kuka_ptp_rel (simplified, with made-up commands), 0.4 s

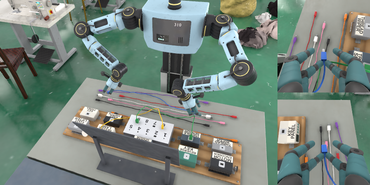R joints 69 72 -117 132 -136 91 75, 257 -357 127, -6 -49 -87, -100 4 5, 43, tips 18 -29 130, 19 30 131, -19 12 131, -19 -6 128. L joints 75 33 -119 116 -108 92 103, 274 193 119, -18 46 -87, 97 23 -8, 44, tips 19 30 131, 19 -30 131, -19 -8 129, -19 10 130. Torso joints 863. Base. Camera 1119 225 1085, -65 -29 -70, -33 94 -7

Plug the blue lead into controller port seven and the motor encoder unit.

R: PTP_REL {A1 2.71, A2 -6.39, A3 9.20, A4 -1.77, A5 14.41, A6 -5.09, A7 -1.74}
R: GRIP(43.3)
L: PTP_REL {A1 5.61, A2 17.42, A3 2.45, A4 0.76, A5 -0.18, A6 -11.03, A7 -21.55}
L: GRIP(43.9)
SET_torso({t1 0.8})
